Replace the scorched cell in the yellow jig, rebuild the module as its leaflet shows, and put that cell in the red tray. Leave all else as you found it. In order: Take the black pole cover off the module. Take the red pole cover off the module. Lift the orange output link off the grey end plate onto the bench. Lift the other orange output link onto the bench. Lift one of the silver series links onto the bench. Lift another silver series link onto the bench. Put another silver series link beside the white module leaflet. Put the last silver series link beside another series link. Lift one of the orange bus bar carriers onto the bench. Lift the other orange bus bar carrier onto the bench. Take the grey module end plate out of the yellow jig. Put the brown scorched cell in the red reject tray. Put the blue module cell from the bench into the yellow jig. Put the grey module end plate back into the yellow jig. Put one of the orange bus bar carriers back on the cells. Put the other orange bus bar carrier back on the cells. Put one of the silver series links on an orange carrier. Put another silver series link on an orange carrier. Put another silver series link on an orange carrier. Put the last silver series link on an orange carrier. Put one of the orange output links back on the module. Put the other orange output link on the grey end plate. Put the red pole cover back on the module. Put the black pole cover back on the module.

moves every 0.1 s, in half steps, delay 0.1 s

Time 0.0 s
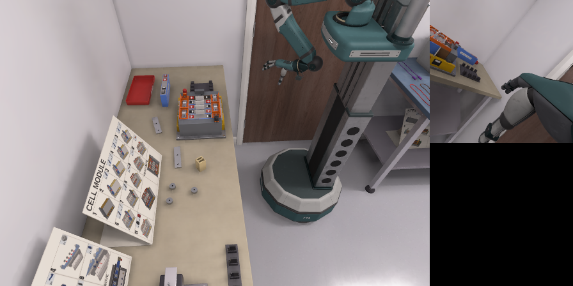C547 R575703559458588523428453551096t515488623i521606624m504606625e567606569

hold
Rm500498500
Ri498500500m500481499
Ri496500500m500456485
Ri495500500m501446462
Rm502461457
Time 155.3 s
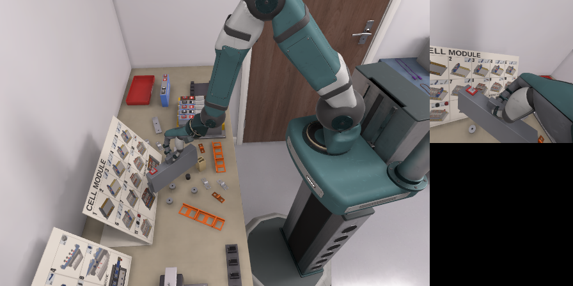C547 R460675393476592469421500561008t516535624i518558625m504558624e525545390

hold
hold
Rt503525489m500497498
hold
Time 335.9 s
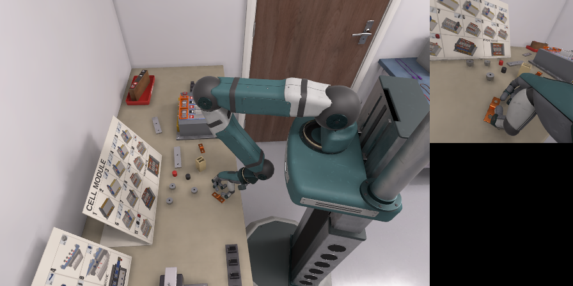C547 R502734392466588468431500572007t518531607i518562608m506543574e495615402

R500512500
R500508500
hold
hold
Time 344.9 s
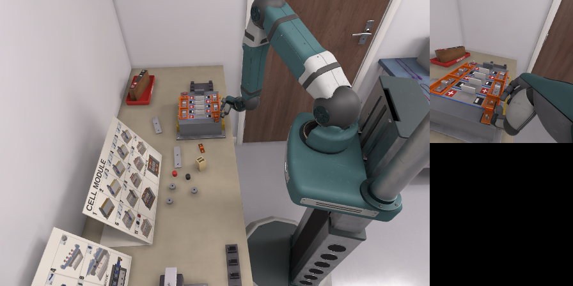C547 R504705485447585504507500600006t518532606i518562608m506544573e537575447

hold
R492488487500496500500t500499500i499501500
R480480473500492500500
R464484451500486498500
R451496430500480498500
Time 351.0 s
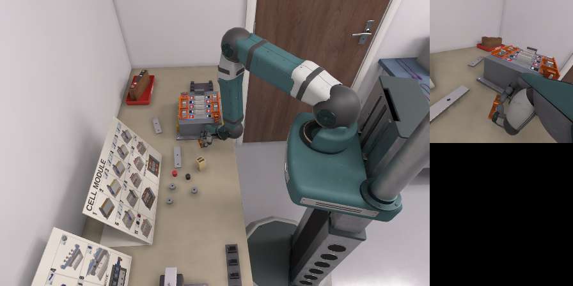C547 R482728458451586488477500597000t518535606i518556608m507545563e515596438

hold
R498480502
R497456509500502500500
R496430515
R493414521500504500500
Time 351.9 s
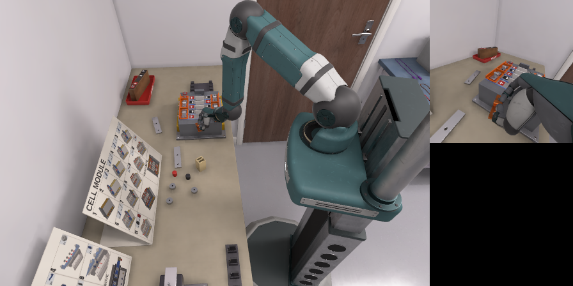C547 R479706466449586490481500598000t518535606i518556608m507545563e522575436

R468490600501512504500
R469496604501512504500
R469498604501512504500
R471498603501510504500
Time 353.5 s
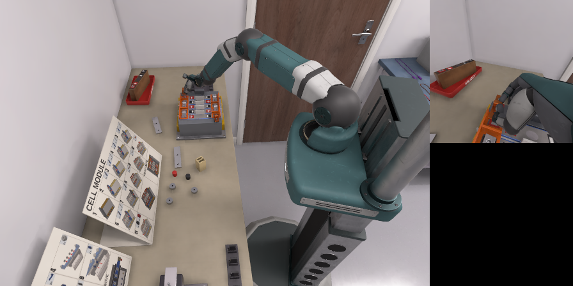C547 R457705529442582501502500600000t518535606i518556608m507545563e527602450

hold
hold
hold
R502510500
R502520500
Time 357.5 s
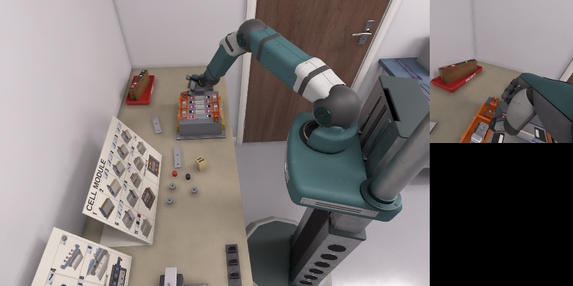C547 R462702522448586501493494600017t517525606i517569607m507544574e527591447

R488498431513472482500
R488498431513472482500
R488498431513472482500
R487498429513470482500
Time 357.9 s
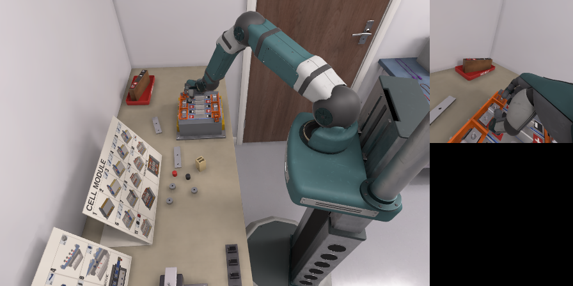C547 R461702509459591501474487596017t517525606i517569607m507544574e525586444

R488498431513470482500
R488500431514470484500
R488498431514472484500
R490500431514470484500
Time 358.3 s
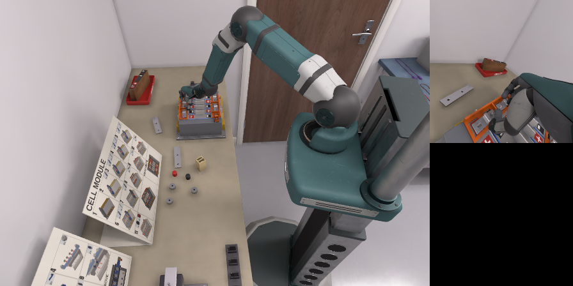C547 R459702495470595504452482586017t517525606i517569607m507544574e522581439

R488498433516470484500
R488500433514470486500
R488502433514470486500
R490508433514470486500
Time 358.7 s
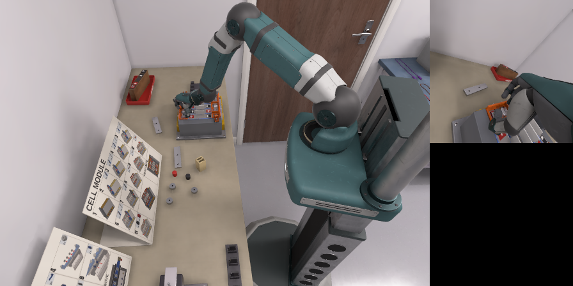C547 R458702481480598510432479571017t517525606i517569607m507544574e518577433

R490512433516470485500
R490514433516470487500
R490516435516470487500
R490518435516470487500
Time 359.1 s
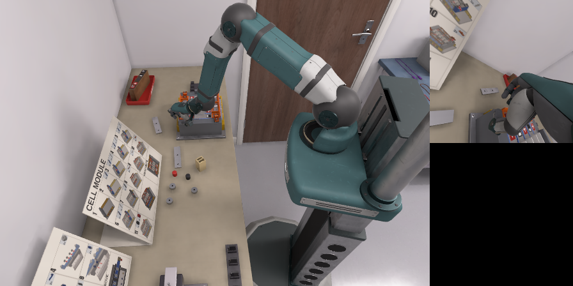C547 R456704467487598518416480551017t517525606i517569607m507544574e515576428

R490518435516470487500
R492518434517470489500
R492518434517470489500
R493518436517470489500
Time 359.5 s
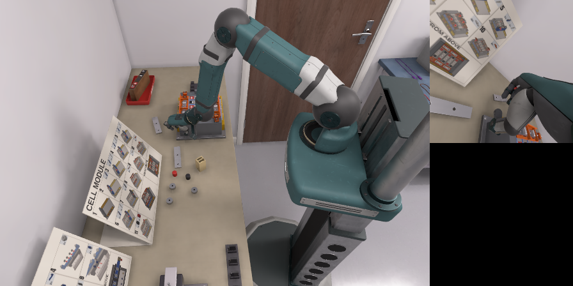C547 R455707454490596528406482528017t517525606i517569607m507544574e510577422

R493518436517470489500
R493518436517470491500
R493518436517470491500
R493518436517468491500
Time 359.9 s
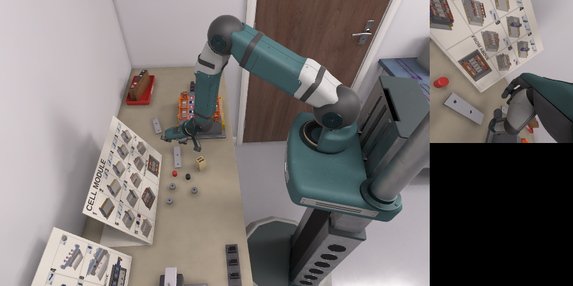C547 R454711442490592537401487505017t517525606i517569607m507544574e506579416

R493520438517470491500
R495530438517470493500
R495544440517470493500
R495552450513476494500
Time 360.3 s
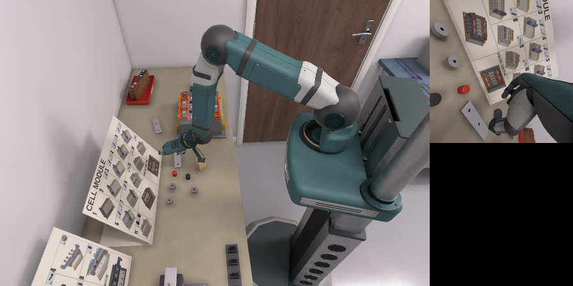C547 R452716429486587547402494481017t517525606i517569607m507544574e501583409

R497556464510482497500
R498548476506488499500
R500536484504492499500
R499524490
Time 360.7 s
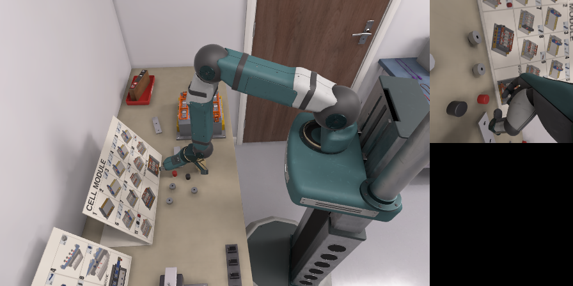C547 R452727422481584551406499467017t517525606i517569607m507544574e497593405

R499516496
hold
R500502500
hold
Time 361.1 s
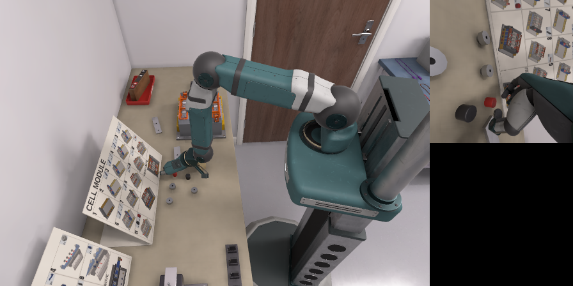C547 R451730420480583552406500465017t517525606i517569607m507544574e496597404

hold
hold
R502510500
R504520497
R504522497
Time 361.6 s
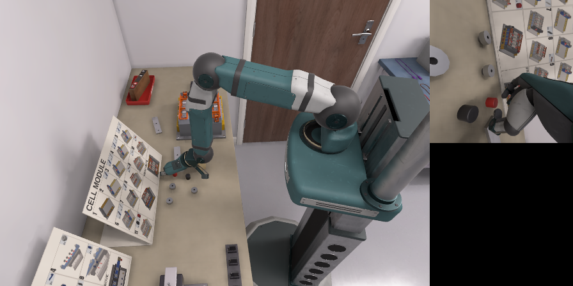C547 R452732420480583552406500465017t517525606i517569607m507544574e496597404

R500518500
R500514500
R500510500
hold
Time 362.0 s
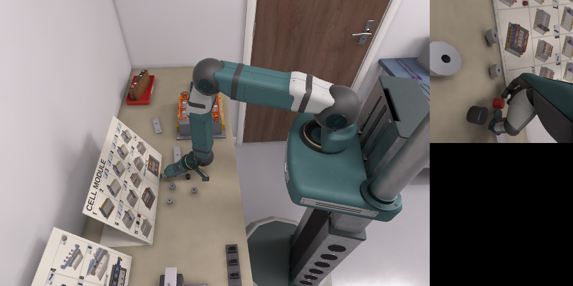C547 R452736420480583552406500465017t517525606i517569607m507544574e495601404

hold
hold
Rt500505500i500496501
hold
Rt501504500i501495500
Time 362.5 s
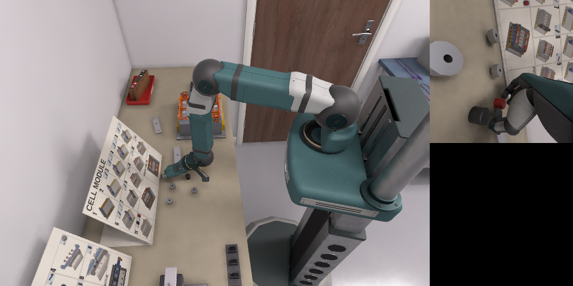C547 R452736420480583552406500465014t517527606i517567608m507544574e495602404

Ri501495500
Rt501501500i501495500
Rt500498500i500499500
Rt500500499i500499499m500500499
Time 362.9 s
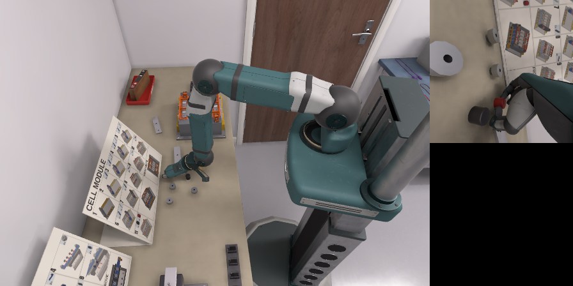C547 R452736420480583552406500465009t518529607i518562608m507544574e495602404

Rm500500497
Rt500503499i500497499
Rm500500497
Rm500500497
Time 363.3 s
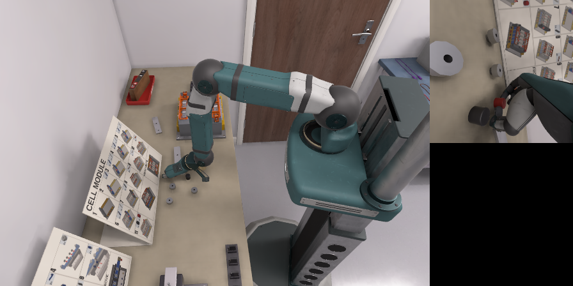C547 R452736420480583552406500465009t518529606i518562608m507544571e495602404

hold
hold
hold
R500496500
R500490500
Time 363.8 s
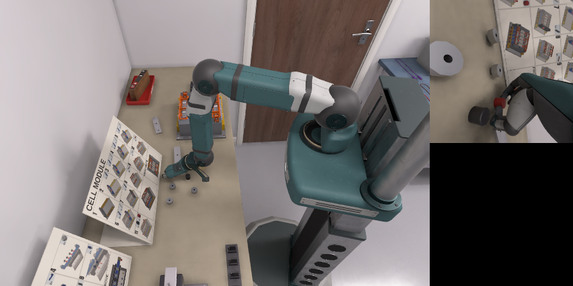C547 R452736420480583552406500465008t518530606i518562608m507544569e495602404

R500482500
R500478500
R500476500
R500474500
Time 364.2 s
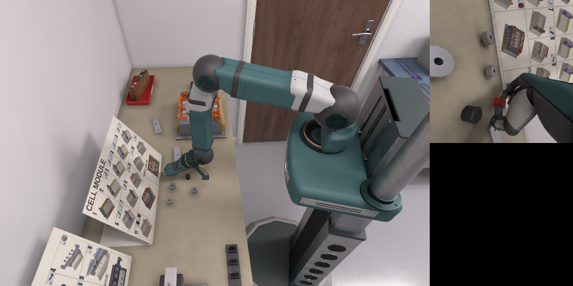C547 R452732420480583552406500465008t518530606i518562608m507544569e496599404

R500472500
R500480500
R500488502
hold
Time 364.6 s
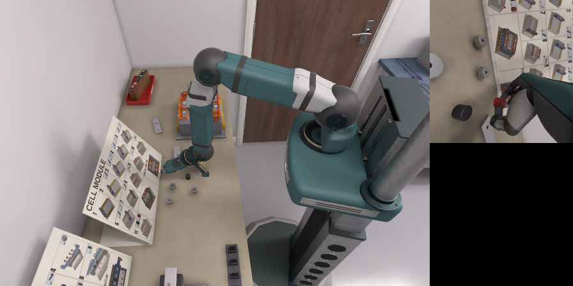C547 R452727420480583552406500465008t518530606i518562608m507544569e497594404

hold
R500500500
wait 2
R500480500
R501460506
R502442524500506500500
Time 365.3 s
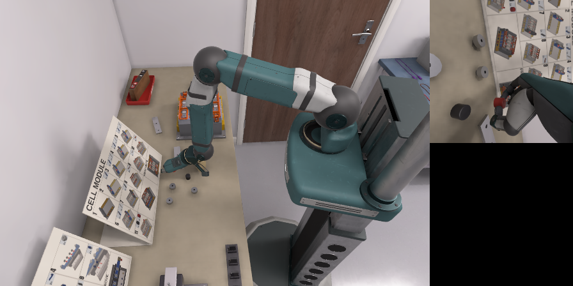C547 R452726420480583552406500465008t518530606i518562608m507544569e497592404

R501436548500510500500
R503446576500514500500
R504460594500518500500
R503466605500520500500
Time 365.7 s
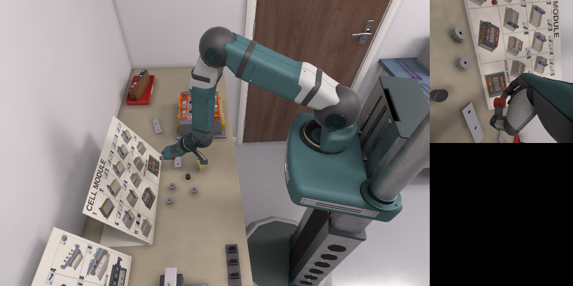C547 R452713432485583553404500473008t518530606i518562608m507544569e503579410

R506466606500520500500
R505468604500520500500
R506468606500518500500
R506470606502518500500
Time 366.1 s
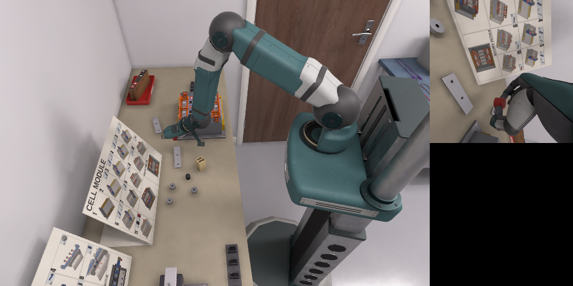C547 R453706451492583555401499486008t518530606i518562608m507544569e508576418

R506472606502516500500
R506482608502516500500
R506492610500516500500
R506498610500516500500
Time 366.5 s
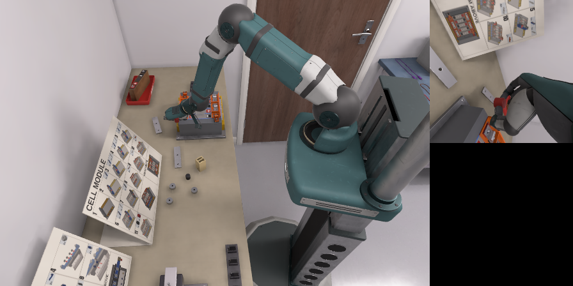C547 R454701473499583556400500498008t518530606i518562608m507544569e514575426

R506500608500516500500
R506498608502514500500
R508500608502514500500
R506500608502514500500
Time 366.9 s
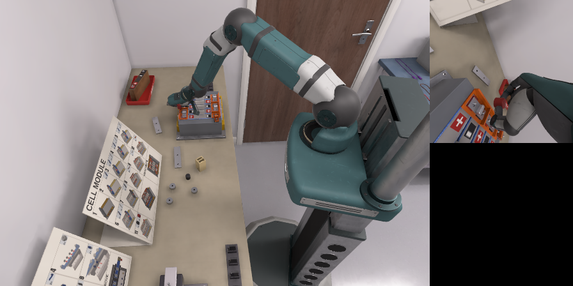C547 R455701497506583555400500510008t518530606i518562608m507544569e518582435

R506500608502512500500
R506498606502512500500
R505498602502512502500
R505500586502510502500
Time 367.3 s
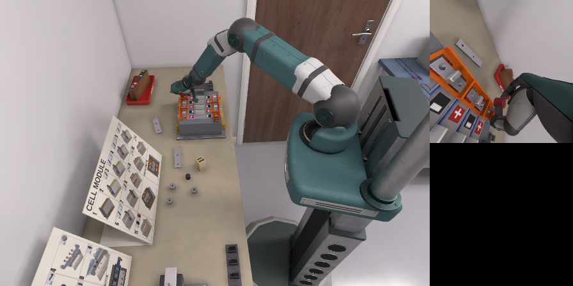C547 R456701520511583555402501519008t518530606i518562608m507544569e521592443

R504504566500506500500
R502510542500504500500
R500516524
R499518510
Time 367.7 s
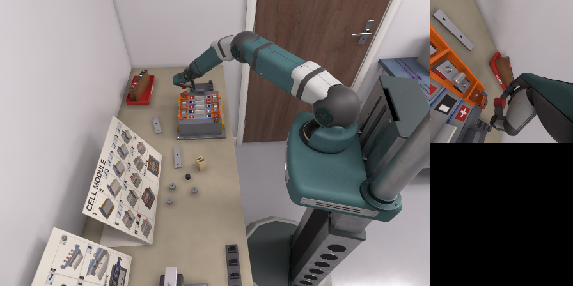C547 R457702535514583554403501524008t518530606i518562608m507544569e523604447

R500516502
hold
hold
hold
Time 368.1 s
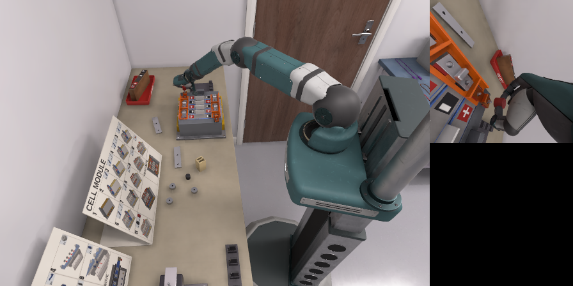C547 R457705536514583554403500525008t518530606i518562608m507544569e524608448

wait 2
R500508500t499502499i501495497
R500518500t500505498i502492496m500500498
R500520500t500507497i502491495m500500497
R500516500t500508497i501491496m500500497
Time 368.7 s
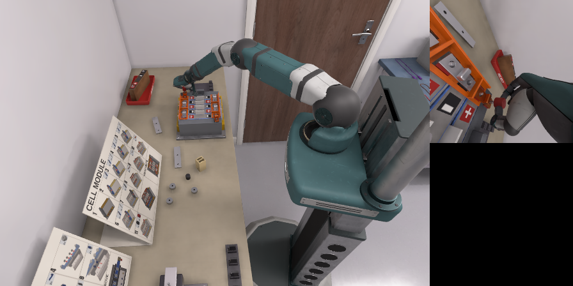C547 R457707536514583554403500525007t518531606i518561607m507544568e524610448

R500514500i501491496m500500497
R500512500
R500510500m500501498
R500508498
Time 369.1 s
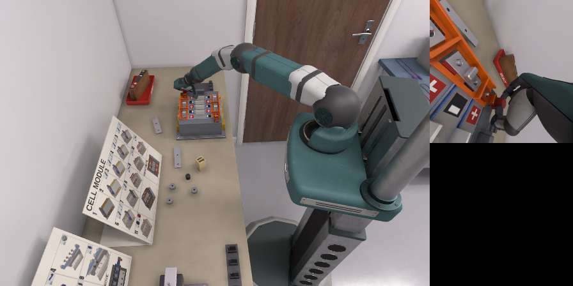C547 R457710536514583554403500525007t517531606i518561607m507544564e524613448

hold
hold
R500504500
hold
hold
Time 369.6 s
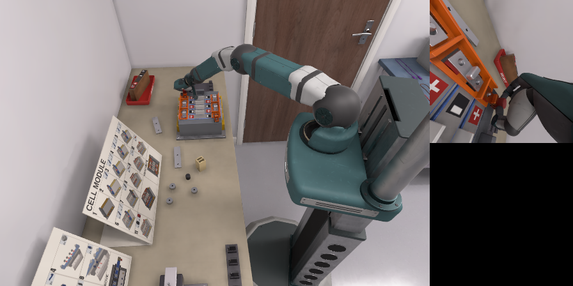C547 R457710536514583554403500525007t516531606i518561608m507545563e524614448

R500500498
R500496498
R500492500
R500492500502500500500
hold
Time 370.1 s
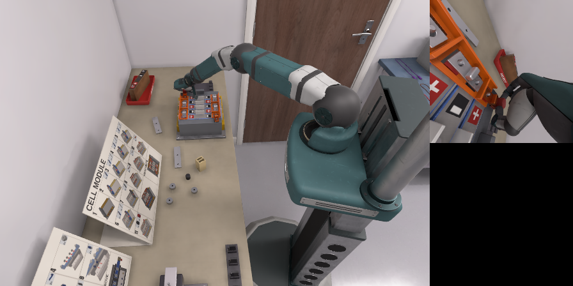C547 R457710536514583554403500525007t517531607i518561608m507545563e524613448

R500494500
hold
hold
hold
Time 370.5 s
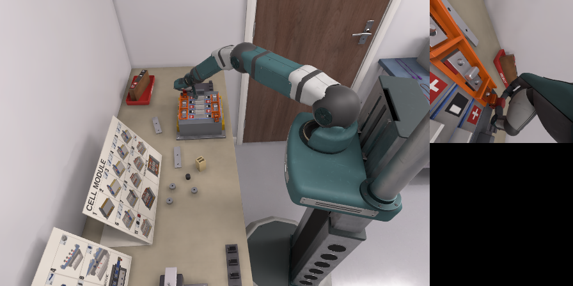C547 R457710536514582555403500524007t517531607i518561608m507545563e524612448

Rt501504498i501495498
Rt499500500i500499500
Rt500498501i500502500
Rt499496500i499504499
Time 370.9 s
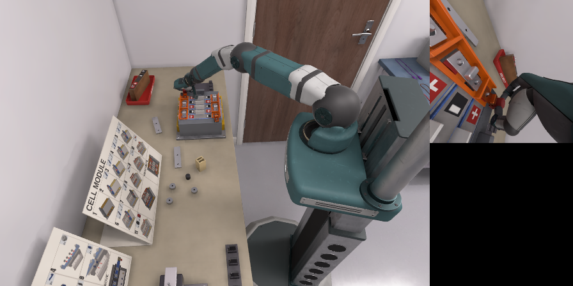C547 R457709536514582555403500524008t517530608i518562609m507545563e524612448

Rt499494500i499508499m500499503
Rt499494500i499506500m500499506
Rt500498499m500500506
Rm500500506
